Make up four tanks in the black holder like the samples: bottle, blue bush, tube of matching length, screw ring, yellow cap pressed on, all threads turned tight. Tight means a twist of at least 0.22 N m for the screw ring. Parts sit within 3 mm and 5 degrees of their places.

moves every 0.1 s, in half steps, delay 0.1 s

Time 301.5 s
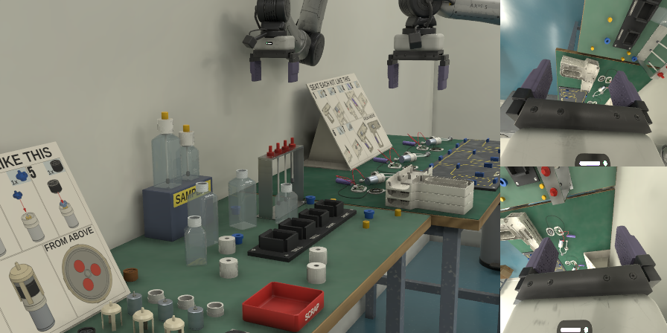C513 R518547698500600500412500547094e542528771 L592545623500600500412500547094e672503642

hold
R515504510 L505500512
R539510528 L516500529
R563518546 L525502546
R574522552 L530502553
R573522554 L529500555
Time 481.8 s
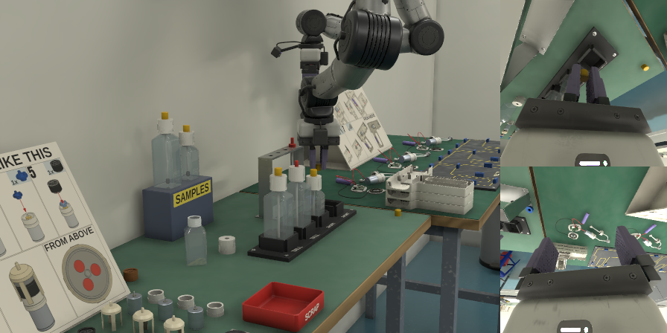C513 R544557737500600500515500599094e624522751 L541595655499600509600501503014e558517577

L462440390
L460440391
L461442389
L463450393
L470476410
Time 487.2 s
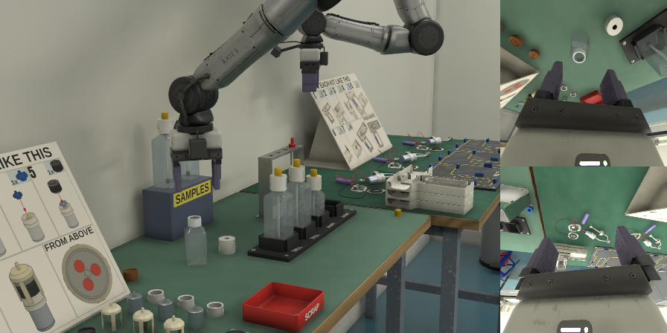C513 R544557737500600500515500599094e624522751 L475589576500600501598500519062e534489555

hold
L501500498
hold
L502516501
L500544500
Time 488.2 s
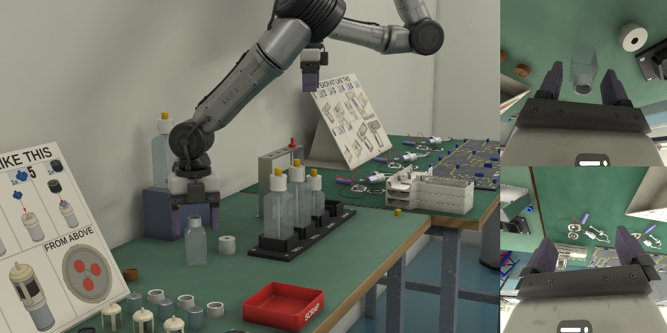C513 R544557737500600500515500599094e624522751 L474610575500600500598500520062e529503570

hold
L498504499
L498500499
hold
L501500498500500500472
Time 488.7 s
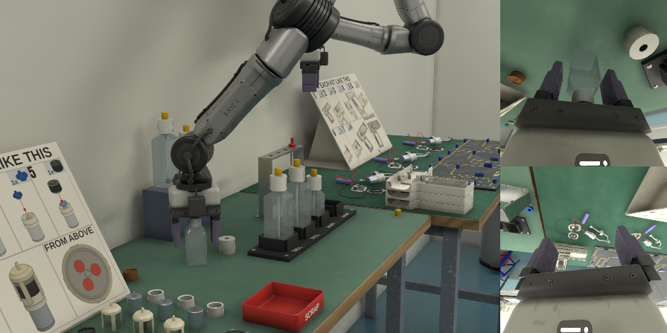C513 R544557737500600500515500599094e624522751 L474614575500600500598500520062e528506575

L501500498
hold
hold
hold
hold
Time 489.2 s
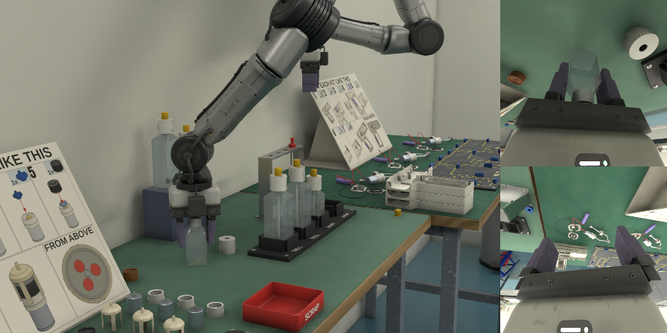C513 R544557737500600500515500599094e624522751 L474614575500600500598500520046e528506575

hold
hold
L502484505500496500493
L509450516500492500504
L524430539500486500500
L546438574501480498500
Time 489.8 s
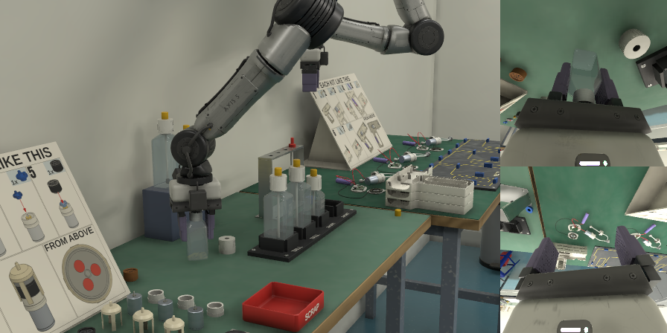C513 R544557738500600500515500599094e624522751 L475609577499600500597501522041e530503569

L563456606501474498500
L568464617501474498500
L570464614500474500500
L572464610500474500500
L577464609503472499500
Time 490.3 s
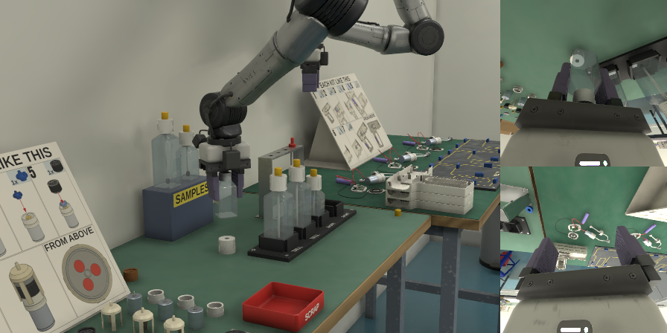C513 R544557737500600500515500599094e624522751 L490596601500600499590501543041e539499560

L583464605503474499500
L591464596500474500500e534524512
L598464588500474500500
L603464582501474498500
L609464576501474498500
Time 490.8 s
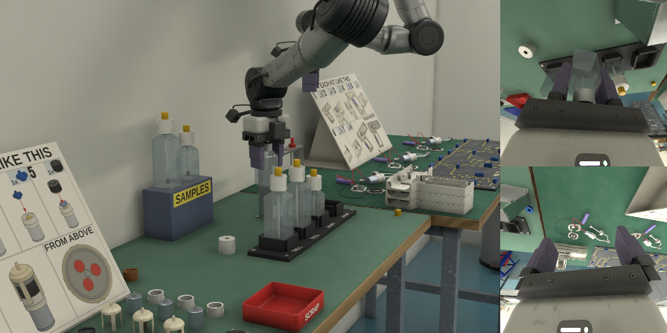C513 R544557737500600500515500599094e624522751 L513586627499600500577501564041e549505563

L610472574500474500500
L611488573500474500500
L601522565500474500500
L576570549500474500500
L547598531501478498500
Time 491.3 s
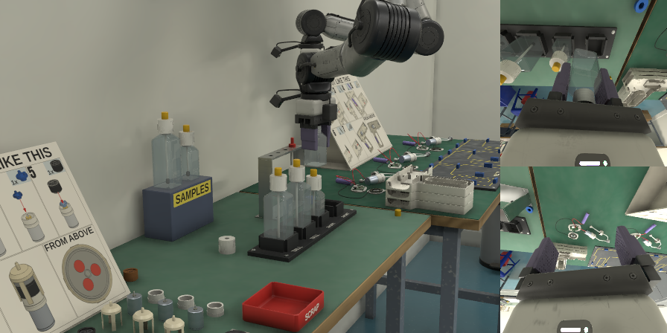C513 R544557737500600500515500599094e624522751 L539581645500600500561500579041e566514571

L520594513501484498500
L505566503500490500500
L499532497
hold
hold
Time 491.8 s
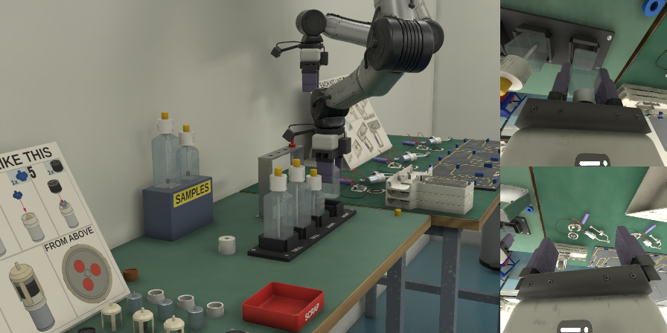C513 R544557737500600500515500599094e624522751 L548602650500600499548500588041e573520581

hold
L500522500e492504507
L500544500
L497548501
L500538500
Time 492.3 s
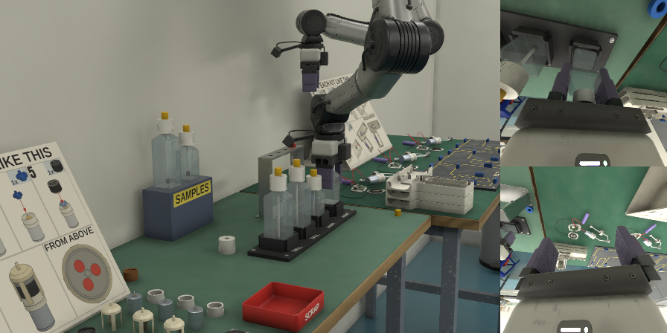C513 R544557737500600500515500599094e624522751 L548607650500600499548500588041e572521583

L500522500
hold
L500502500500498500500
hold
L500502500
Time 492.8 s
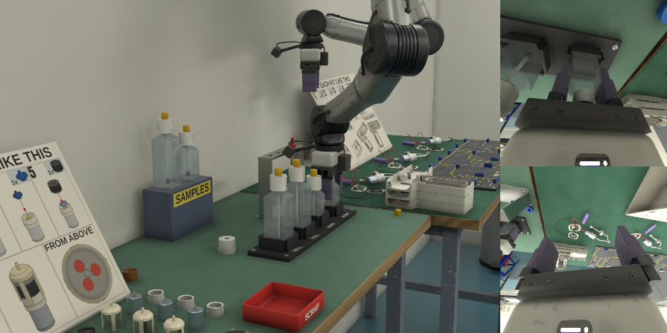C513 R544557737500600500515500599094e624522751 L548612650500600500548500588041e572522585

L500500500
hold
hold
hold
L500500500500500500511
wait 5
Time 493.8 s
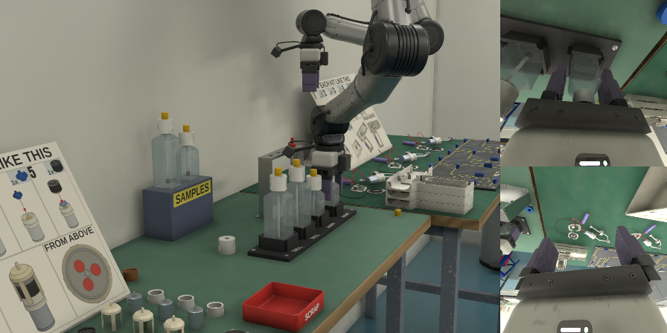C513 R544557737500600500515500599094e624522751 L548612650500600500548500588052e572522585

L500498500
L500468500
L497434501502502501500
L471444523510510515500
L439478553520518534500
L444514590529526546500
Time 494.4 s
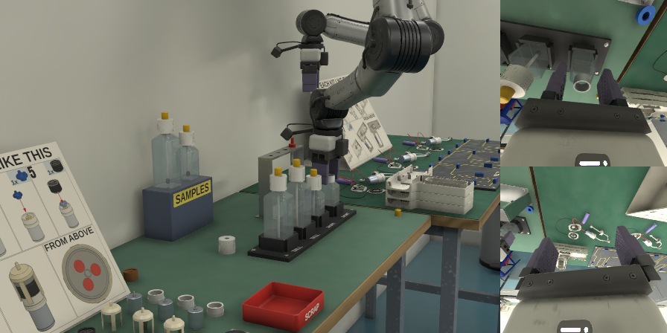C513 R544557737500600500515500599094e624522751 L544602653493600505552500585052e572520581

L479538609535528549500
L515542602531524540500e529524559
L531532581524518527500
L523518545513510514500
L514506517506504506500
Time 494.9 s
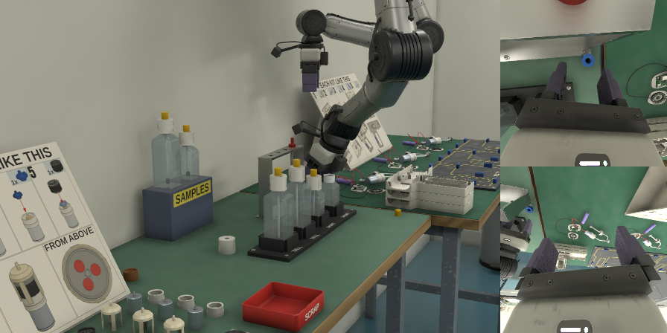C513 R544557737500600500515500599094e624522751 L541609676465588532567500574052e576525594

hold
L500500500
L499502502500500500487
L493522508
L482544515
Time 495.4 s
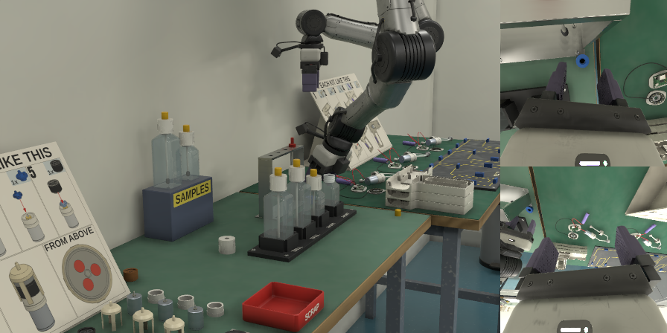C513 R544557737500600500515500599094e624522751 L543611678463586535569500573052e578526596

L480546519
L482536515
L492522507498500499500
hold
hold
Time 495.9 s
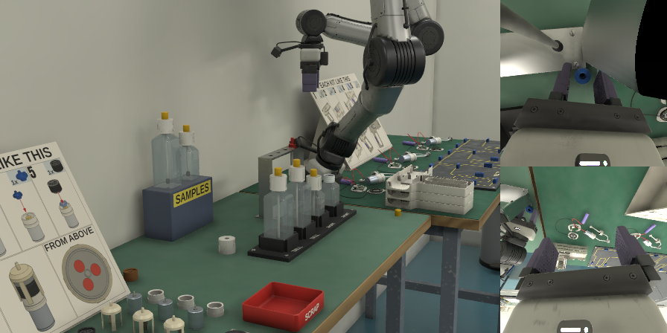C513 R544557737500600500515500599094e624522751 L539620682464587534569500573039e575529605

hold
L500500500500500500479
hold
hold
hold
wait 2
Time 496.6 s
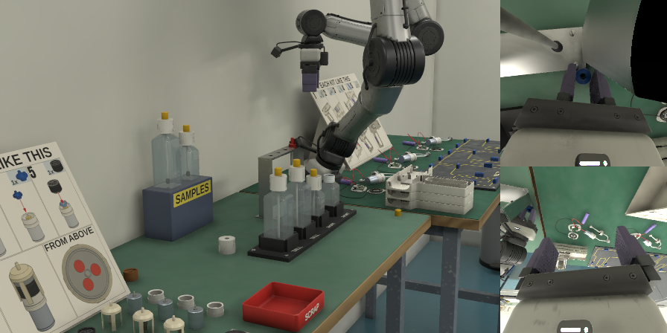C513 R544557737500600500515500599094e624522751 L539620682464587534569500573024e575529605

L501498498500502500500
L513470489500518500493
L527436476500538500504
L541408459500564500500e422458381
L549394449500584500500e385440373
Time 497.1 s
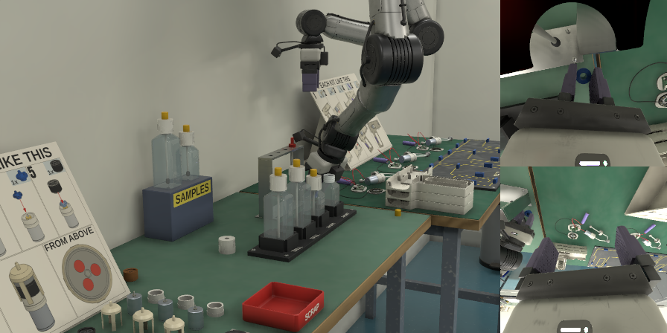C513 R544557738500600500515500599094e624522751 L542613679468587539578500563023e572527596

L539404426500592500500e363422381
L525424402501592498500
L505452395499578497500
L492478407499558497500
L492494441501534498500
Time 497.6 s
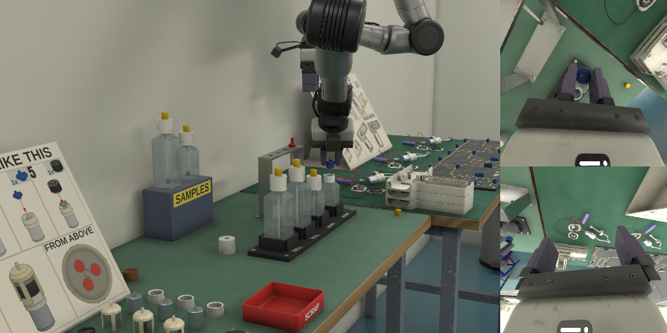C513 R544557737500600500515500599094e624522751 L549591659503587550600501491023e539506568

L496500475
hold
hold
L498514499
L499528497
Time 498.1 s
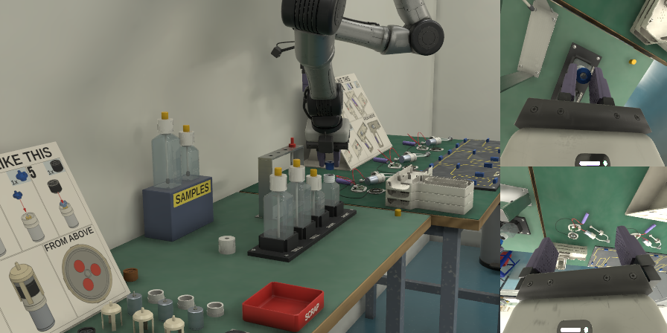C513 R544557737500600500515500599094e624522751 L548591651511587549597500477023e532500565

L501532498
L500526500
L500514500
hold
hold
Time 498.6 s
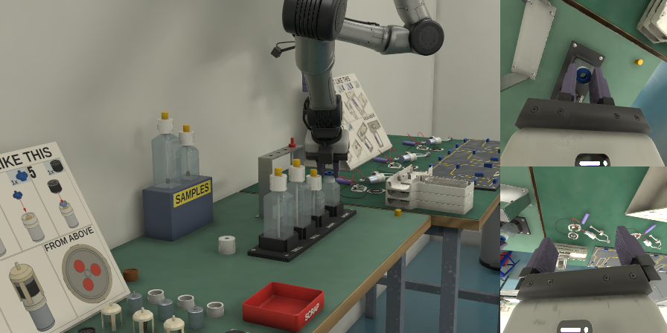C513 R544557737500600500515500599094e624522751 L548597651511587549597500477023e532503568

hold
L500502500500500500511
hold
hold
L500500500
hold
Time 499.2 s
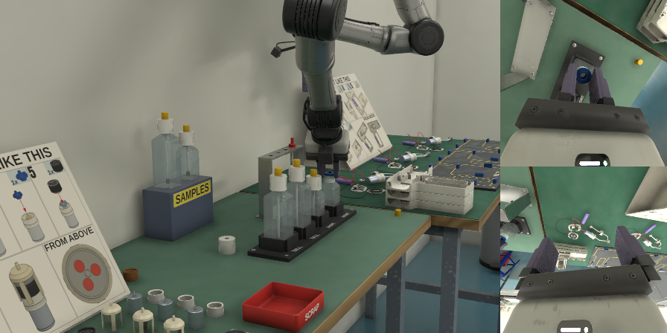C513 R544557737500600500515500599094e624522751 L548597651511587549597500477028e532503568

hold
L494482506493500501500
L489448517485500503500
L471430541474500506500
L451436571461500508500
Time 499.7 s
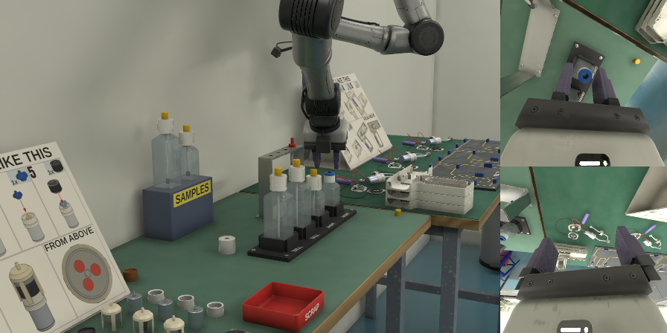C513 R544557737500600500515500599094e624522751 L547590653510590542597500477034e531502568

L437446598456500510500e423534611
L431448604453500511500
L438454591458502509500
L450462578468502508500
L467474552481500505500
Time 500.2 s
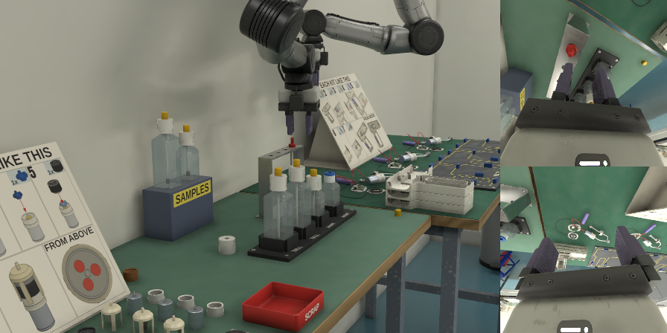C513 R544557737500600500515500599094e624522751 L532577674502600508597500476034e514508594

L485488524
hold
hold
hold
L500526500500500500487
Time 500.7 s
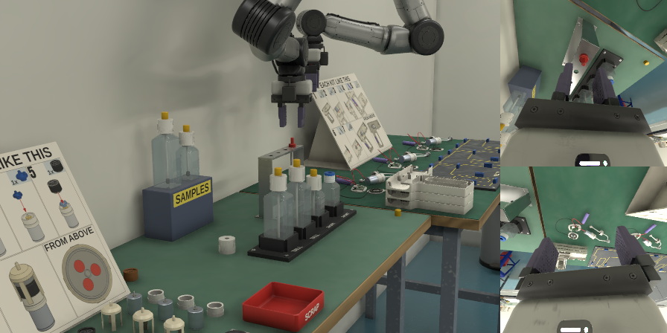C513 R544557737500600500515500599094e624522751 L528574681500600500597500476034e510509604

L501550498
L503550499
L501536498
L499518497
hold
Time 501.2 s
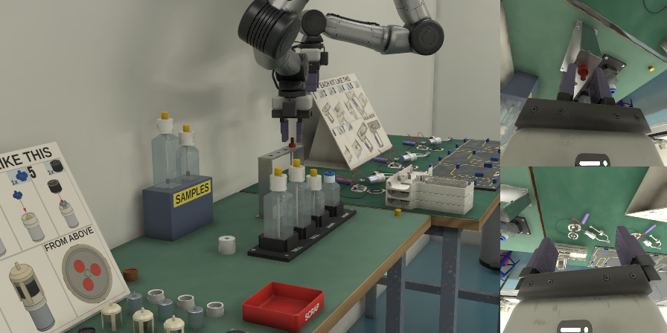C513 R544557737500600500515500599094e624522751 L528584681500600500597500476022e513511605

L500500500
hold
hold
hold
L500500500500500500478
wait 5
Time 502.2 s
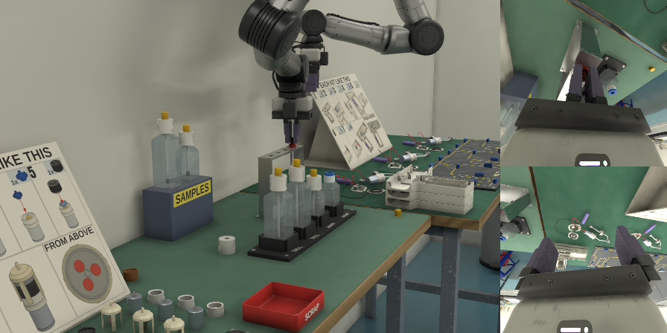C513 R544557737500600500515500599094e624522751 L528584681500600500597500476007e513511605

hold
hold
L500478500
L500440500
L498404499e468472487
L498380499e462466490
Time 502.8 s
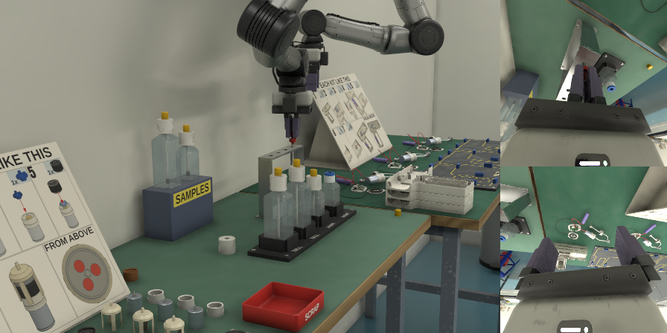C513 R544557737500600500515500599094e624522751 L528578681500600500597500476007e511510604

L509378487e470468484
L527392463e484472466
L547432432e507482442
L561482406e532490417
L571528396e552494405
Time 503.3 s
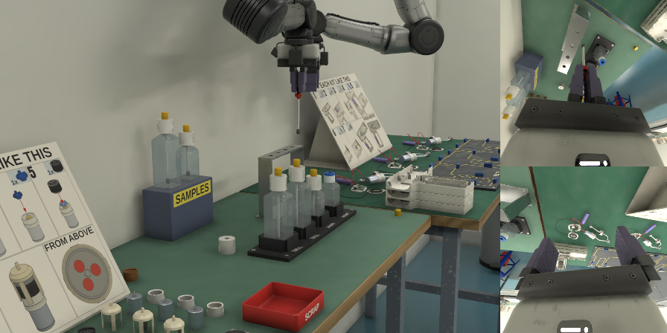C513 R544557737500600500515500599094e624522751 L533550673500600500597500476007e506502596

L569554399
L554566423
L532572454
L513558480
L504526493
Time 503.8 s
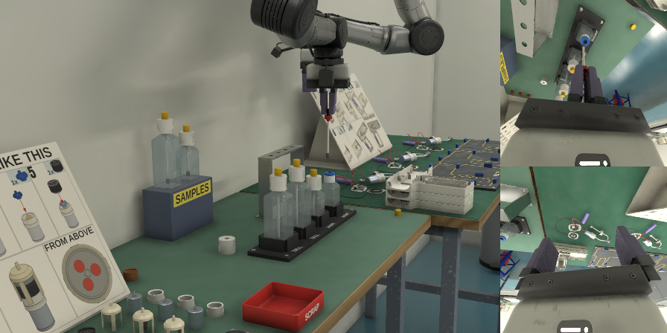C513 R544557737500600500515500599094e624522751 L548564651500600500597500476007e520502576

hold
L500500500
hold
L502506501
L502518501
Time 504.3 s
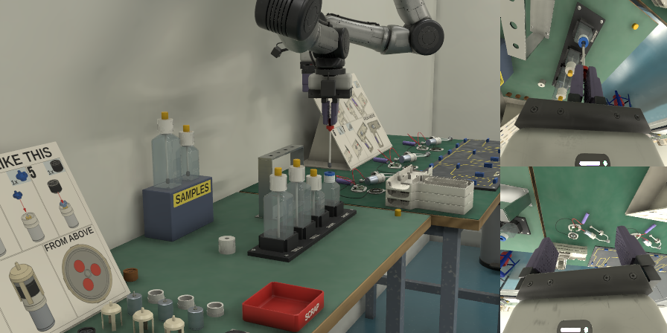C513 R544557737500600500515500599094e624522751 L548567650500600500597500476007e521502576

L501530503
L499532502
L498540499
L500556500e502512513
L502570501
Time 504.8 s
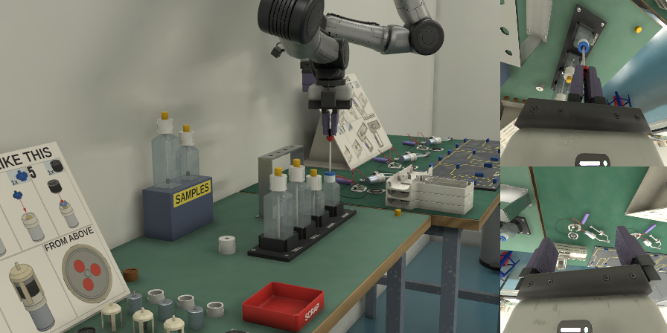C513 R544557737500600500515500599094e624522751 L548575650500600500597500476007e522504577

L499576502
L501568498
L500548500
L500526500
hold
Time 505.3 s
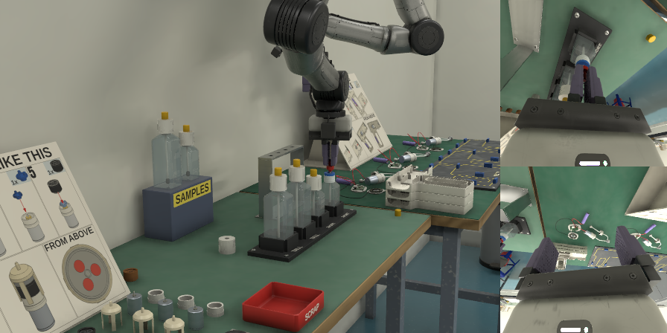C513 R544557737500600500515500599094e624522751 L549593650500600500597500476007e525509582

hold
L500502500
hold
L500502500500500500540
L500502500500500500540
L500502500500500500540
L500502500500500500540
L500502500500500500540
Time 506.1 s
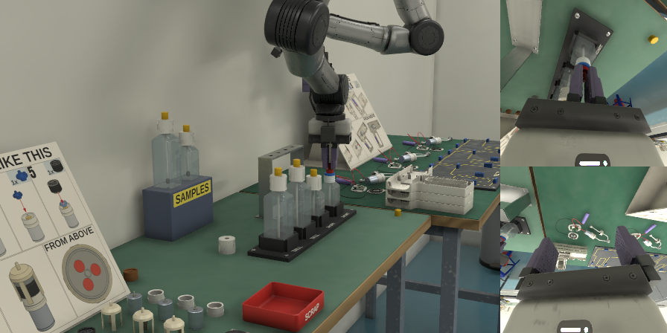C513 R544557737500600500515500599094e624522751 L548594650500600500597500476013e525509582

hold
L500498500
hold
hold
hold
